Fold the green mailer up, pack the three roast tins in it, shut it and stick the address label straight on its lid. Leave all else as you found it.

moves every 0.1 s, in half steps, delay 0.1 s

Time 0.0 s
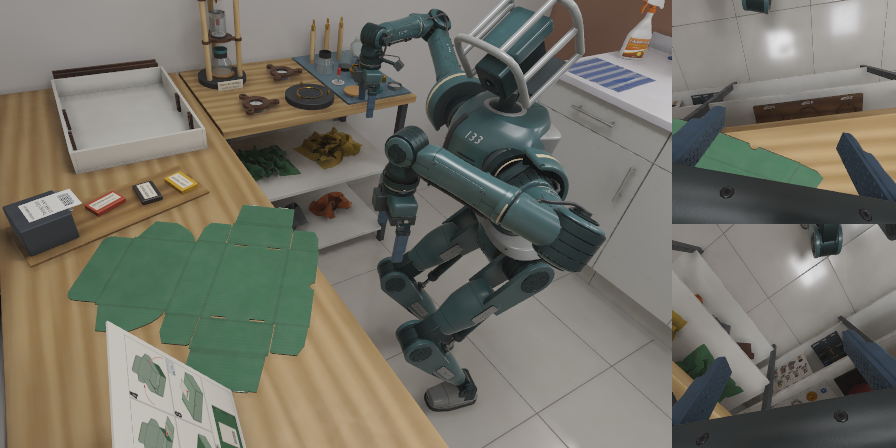C539 R534661590500600499516499401110e587612643 L540657431500600499516499401110e602615389

hold
R500496500 L500496500
R500486500e500486500 L500486500e500486500
R500470500e500470500 L500470500e500468500
R500456500e500458500 L500456500e500456500
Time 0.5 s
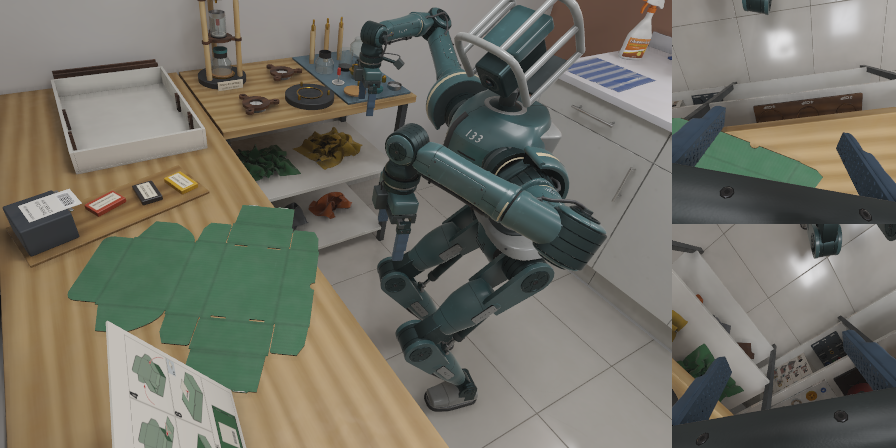C539 R534658590500600499516499401110e587609643 L540654431500600500516500401110e602612389

R500448500e502452499 L500446500e498454501
R500450500e502452499 L500448500e498454501
R500452500e502454499 L500452500e500454500
R500456500e500456500 L500456500e500456500
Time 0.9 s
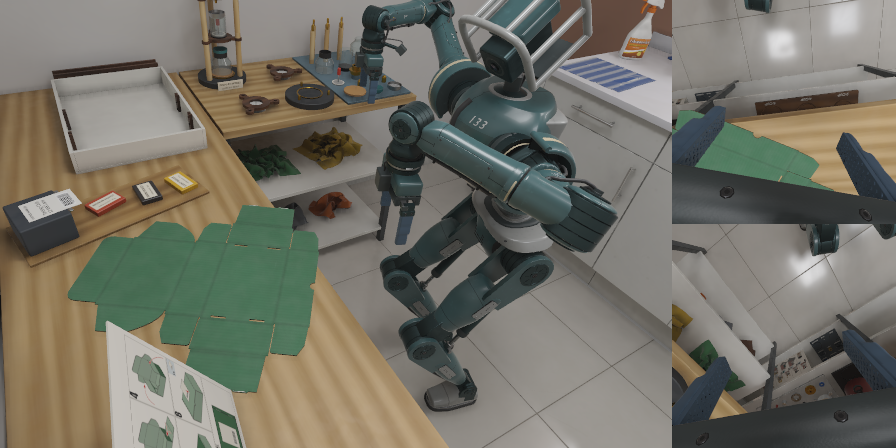C539 R534647590500600499516499401110e587599642 L540643431500600499516500401110e602603389

R500458500e500456500 L500458500e500458500
R500460500e500458500 L500462500e500458500
R500458500e500458500 L500460500e500458500
R500458500e498460501 L500460500e500458500
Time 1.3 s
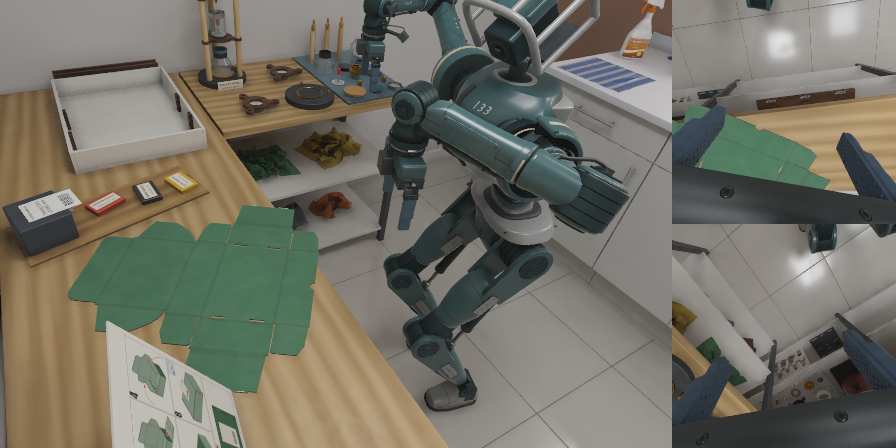C539 R534638590500600499516499401110e587590642 L540635431500600499516499401110e602594389

R500458500e498458501 L500456500e500458500
R500462500e500458500 L500460500e500458500
R500468500e498462501 L500468500e502462499
R500482500e498476501 L500484500e501474497
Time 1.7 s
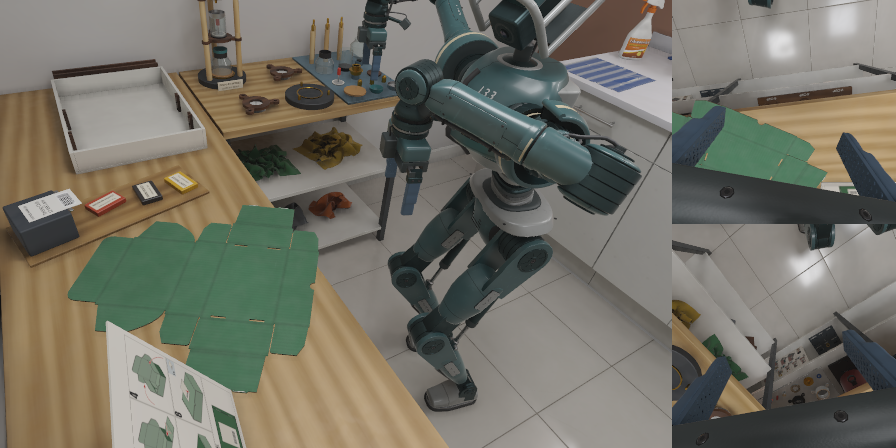C539 R534630590500600499516499401110e587582643 L540626431500600499516499401110e602585389

hold
hold
hold
hold
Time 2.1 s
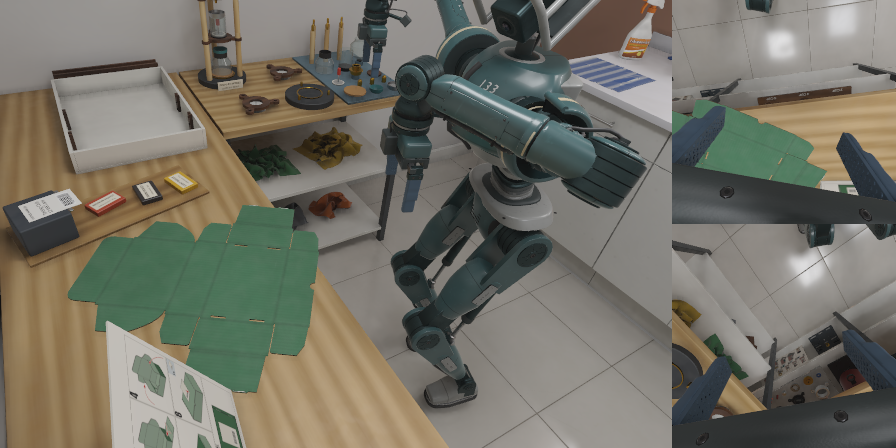C539 R534630590500600499516499401110e587581643 L540626431500600500516499401110e602584389

L500500504504496500460
L499508532525480498460
L497514562548460497460
L490508573561448494460
L483496573566442491460
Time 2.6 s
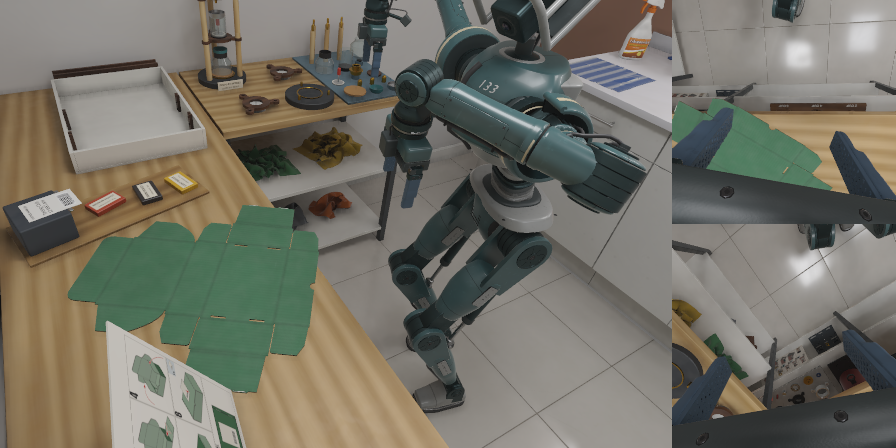C539 R534630590500600499516499401110e587581643 L540628437500599516530516406091e603587388

L474482567566440488460
L467472559566438484460e520526490
L458462549566436481460e519520492
L448454538567434478460
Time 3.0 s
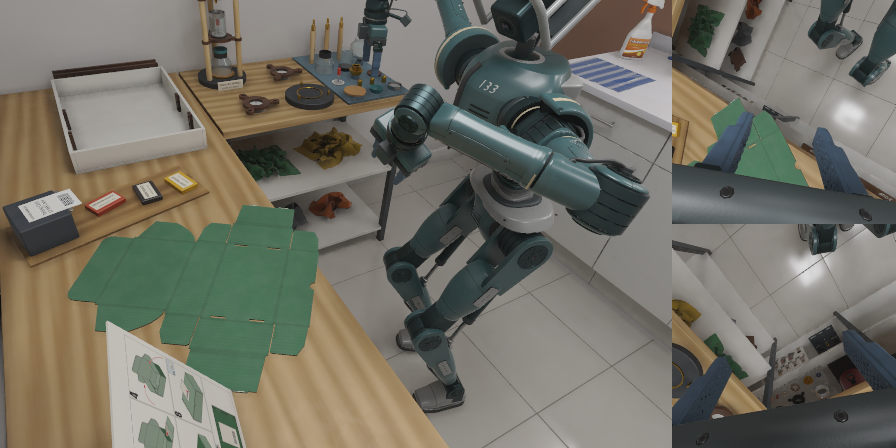C539 R534630590500600499516499401110e587581643 L534624453490578562571549449051e607594385

L440448522567434475460
L436444508568436473463
L431442492569438470500
L425442480569438467500
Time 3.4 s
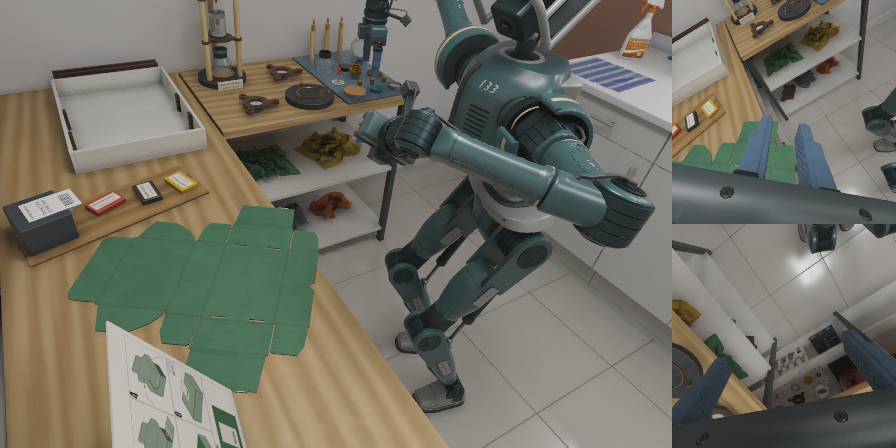C539 R534630590500600499516499401110e587581643 L523615457470550581589546504019e609598384

L424446464568440465500
L425452454570442464500
L427458442570442464500
L429466431571444463500e507498500
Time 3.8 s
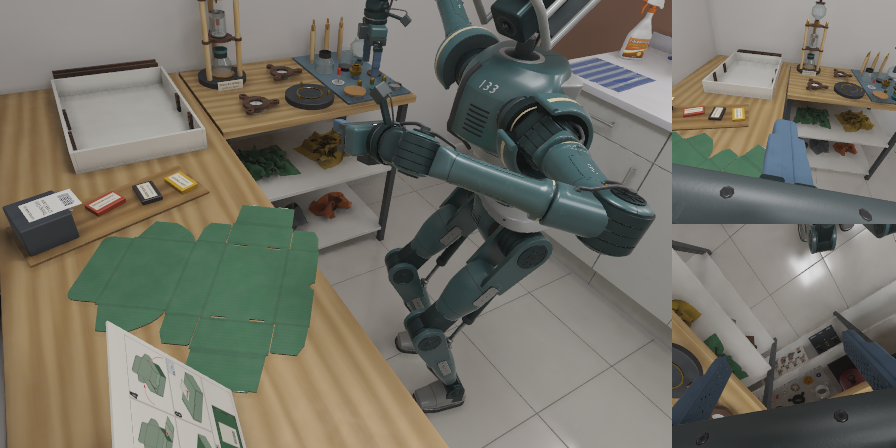C539 R534630590500600499516499401110e587581643 L508603451443521580582507557000e611601383

L434474424571446463500
L436484420571446463500
L446496421571448463500
L452506419574450464500
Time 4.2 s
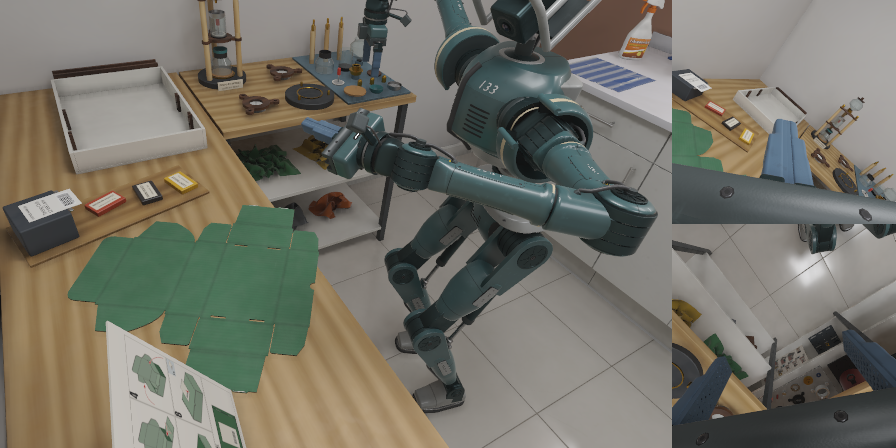C539 R534630590500600499516499401110e587581643 L493598436418504557549454574000e611600383

L460518423573454465500
L464530426571454463500
L473538432570454462500
L482544440570454462500e489464509
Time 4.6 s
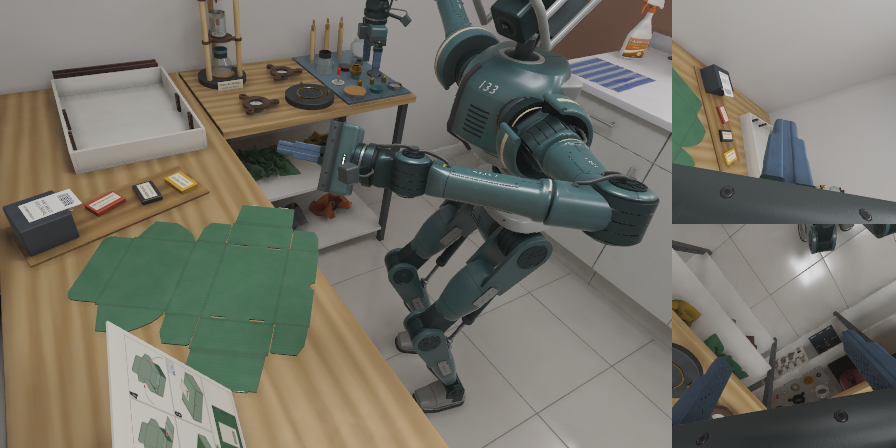C539 R534630590500600499516499401110e587581643 L484601419404506528509413548000e610595384

L492552448569454463500e489486505
L499560458566456462500e486506500
L508564471564456463500e486520497
L517566482562456463500e485528495
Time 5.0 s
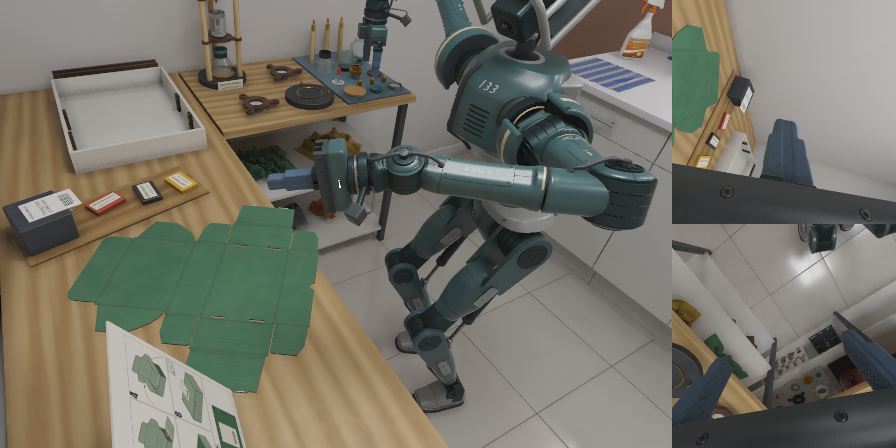C539 R534630590500600499516499401110e587581643 L482612408403525503475403498000e608591386

L526568493559456459500e485526495
L533566503557458459500e481512500
L540566514554458458500
L545562526549458458500
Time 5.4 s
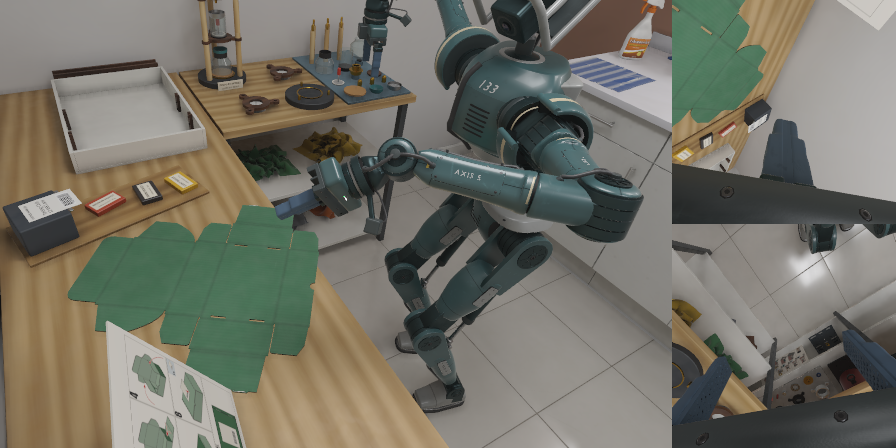C539 R534630590500600499516499401110e587581643 L487626406416553491458425448000e605596385

L553556535544458455500
L559550540541460452500
L567544547536462453500
L573536553532462450500e477474512
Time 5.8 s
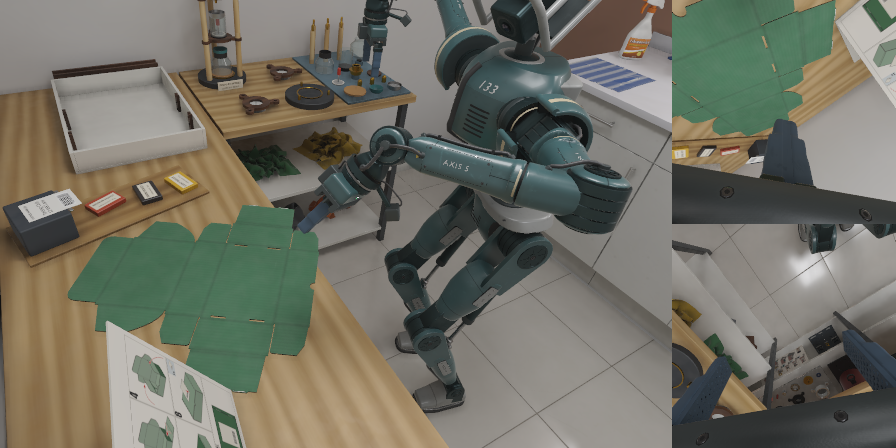C539 R534630590500600499516499401110e587581643 L500639414445583491463466414000e599593387

L579526556528462448500
L582516557523464447500
L586506556517468446500
L583498551511472447500
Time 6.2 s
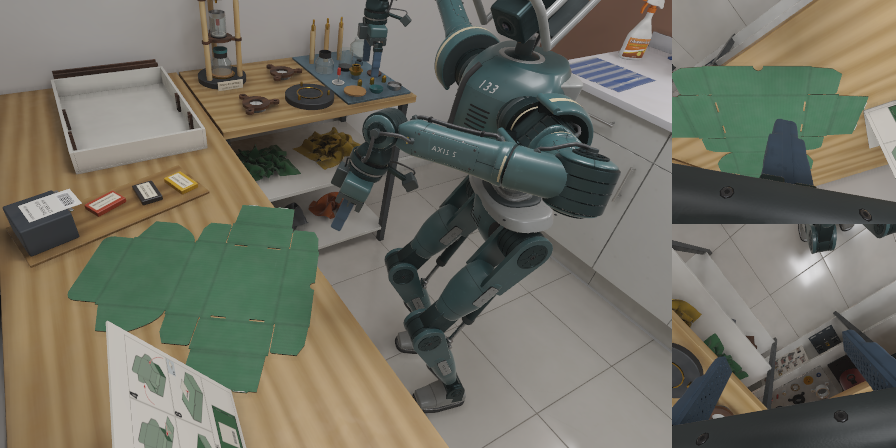C539 R534630590500600499516499401110e587581643 L517644425480598497481493402000e594588390

L555494533506482465500e483480514
hold
hold
L499502498
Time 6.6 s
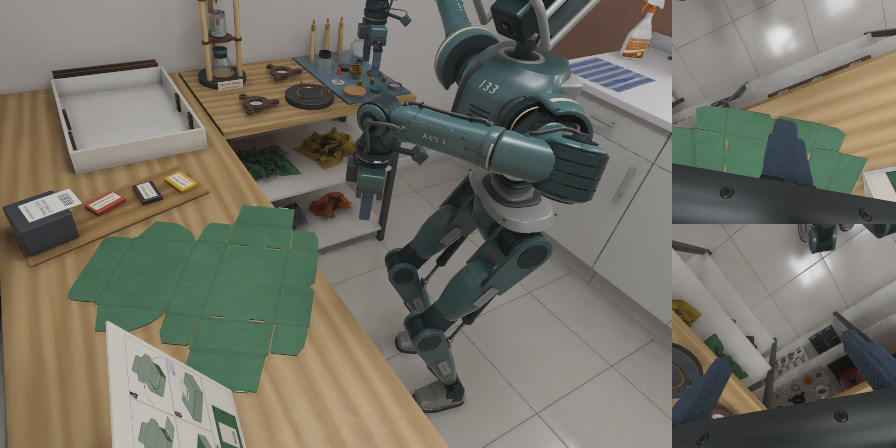C539 R534630590500600499516499401110e587581643 L526643431500600500491500400000e591585392

hold
hold
hold
R500500496497502499500
R501502490492508498500
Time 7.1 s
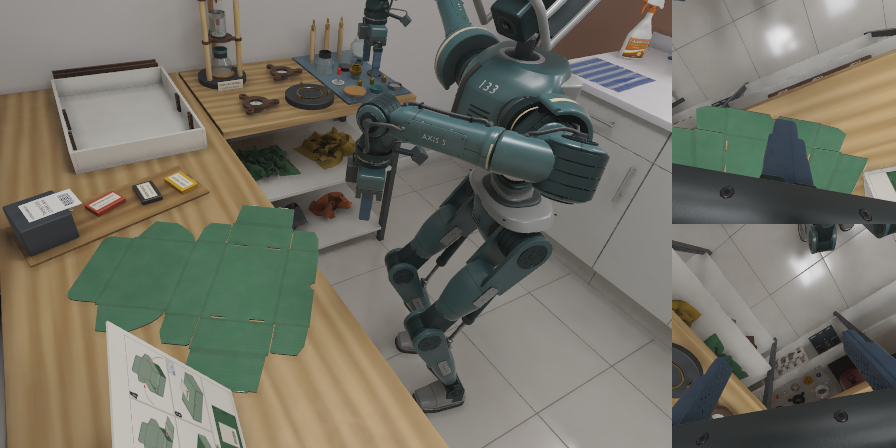C539 R534630590500600499516499401110e587581643 L526643431500600500491500400000e591585392

R501506483484512498500
R503506475480518499500e505516508
R502506466475522497500e507514507
R502504458470528494500e505520508
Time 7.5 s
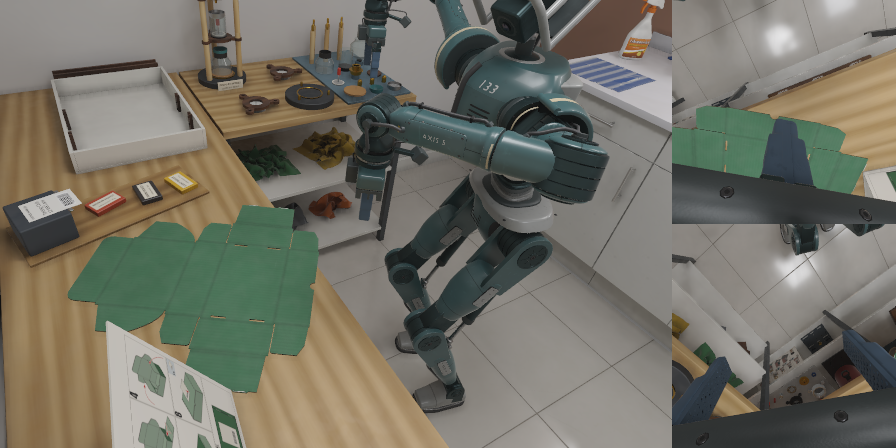C539 R534631585500599488506488401110e588584644 L526643431500600500491500400000e591585392

R501500450462534489500e503532512
R500494441455538486500e503536512
R498488435452542481500e500540512
R496480428448544474500e499544513
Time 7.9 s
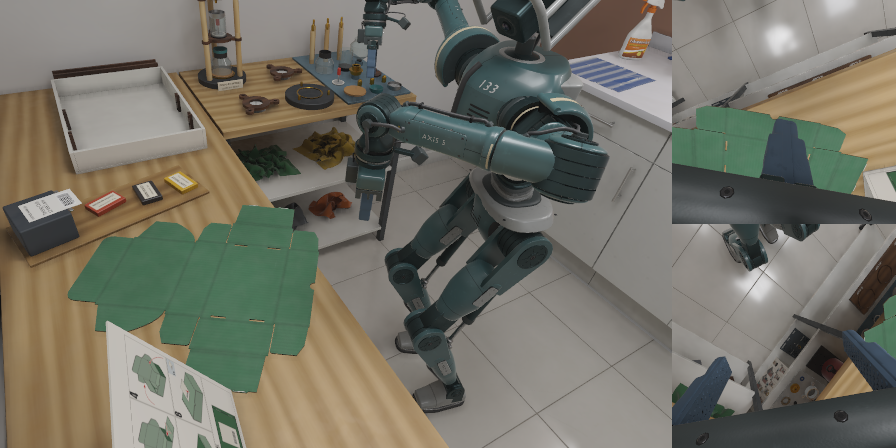C539 R534630574501592460479461410110e588591647 L526643431500600500491500400000e591585392

R493470423443548468500e493550512
R489458421439550461500e492552510
R485448422437548450500e483554506
R480436422433546441500e476556504
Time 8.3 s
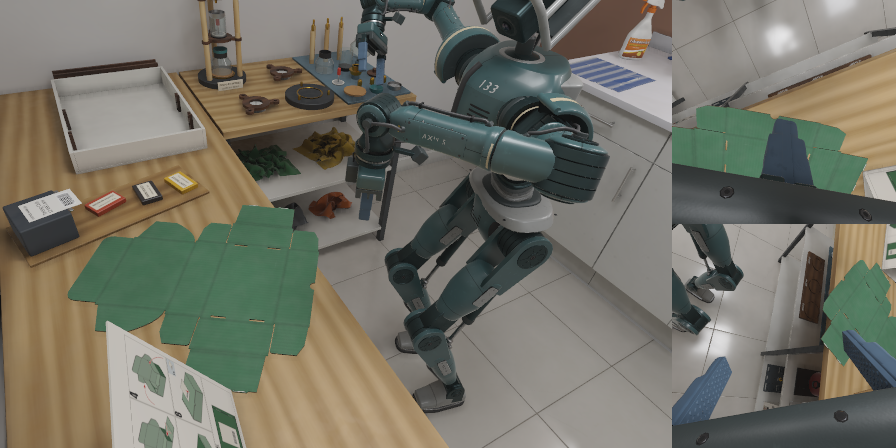C539 R533625561501571430446441440110e587598648 L526643431500600500491500400000e591585392

R477426427433544429500e471554500
R472420435434540421500
R465420442435534411500e462550493 Le500502500
R458422446436528401500e455544489
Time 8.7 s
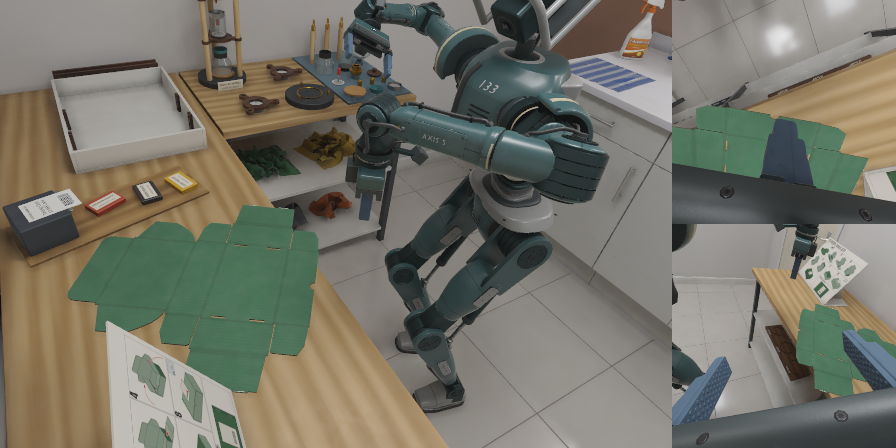C539 R528610546499529404408462489110e581610648 L526643431500600500491500400000e591585392

R452424448438520393500e445540481
R447438448441514383500e444536479
R443454449449506381500e437528472
R442470444454500375500e433520467
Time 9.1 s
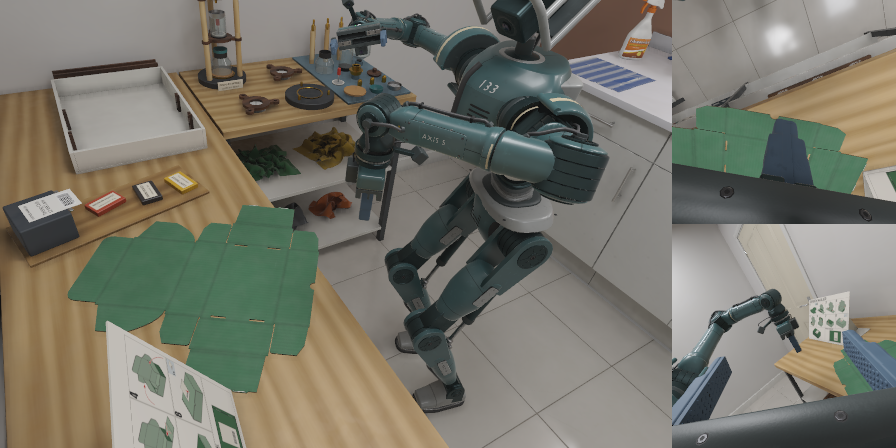C539 R517594533488485402411546504110e567620643 L526643431500600500491500400000e591586392

R444486436460494369500e430512462
R453500428465490365500e428498456
R463514421471486364500
R474526419478484364500
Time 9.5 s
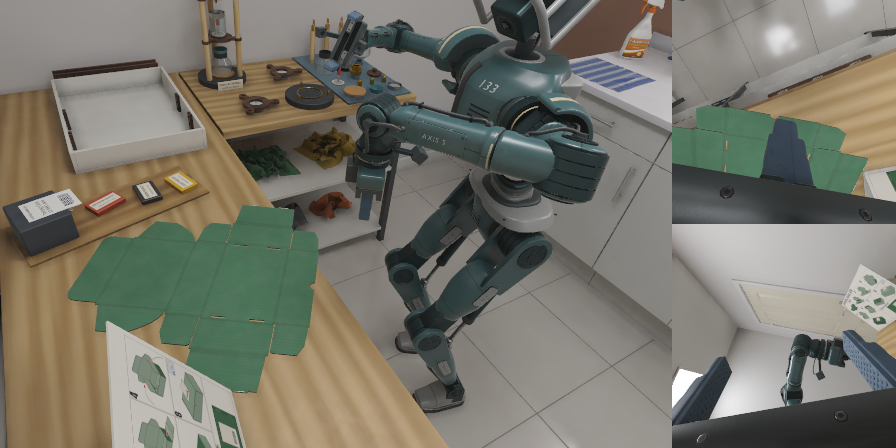C539 R507591521474475407474595482110e556621637 L526643431500600500491500400000e591585392

R487538418487486370500
R499552422498490375500
R511568426507496379500
R521580436515504383500e460442452
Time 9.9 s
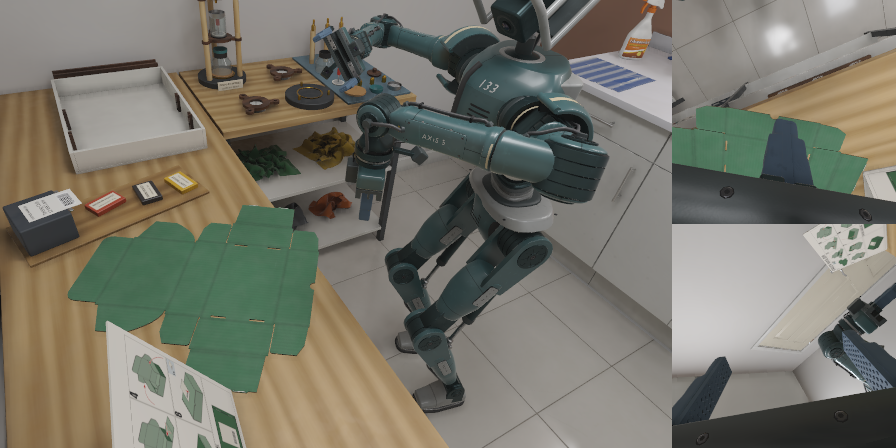C539 R504599504467494406562573473110e543613627 L526643431500600500491499400000e591585392

R529588450522510390500e468434454
R535592465529518398500e476422451
R541590483534524406500e483422452
R545586499538530416500e491422453
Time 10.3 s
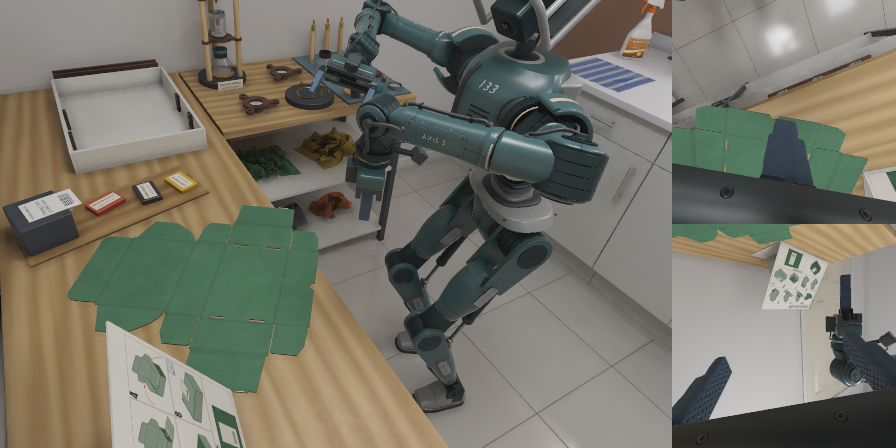C539 R509617493471532410596510472110e536600617 L526643431500600500491500400000e591585392

R544578517542534425500e498422453
R544572531545540433500e505422452
R542560542543544441500e512424456
R540552550544546450500e517428460
